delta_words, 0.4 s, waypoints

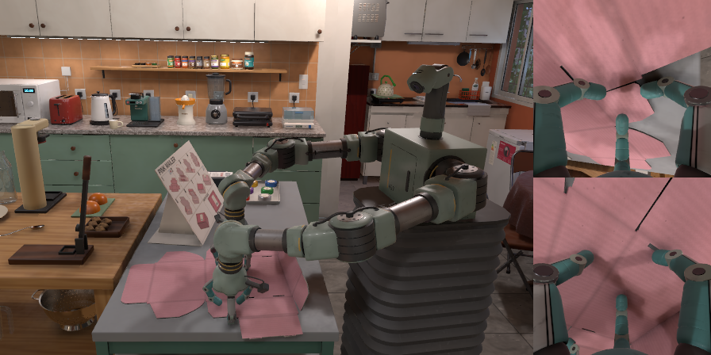R -84 675 1221, 1 100 0, 98 -1 18, 83, tips 0 -49 147, 44 26 147, -43 24 146. L -83 684 990, -4 97 25, 14 25 -96, 46, tips 0 33 133, 26 -15 133, -26 -15 132. Base. Camera 693, 1 31 95, 100 -2 0

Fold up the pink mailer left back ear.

R right 1 down 11 tipaway 0 close 2t500500500i494495500m496504501 L up 16 away 4 tipaway 8 tipleft 1 close 2t500495500i500500500m500499500 B500500500
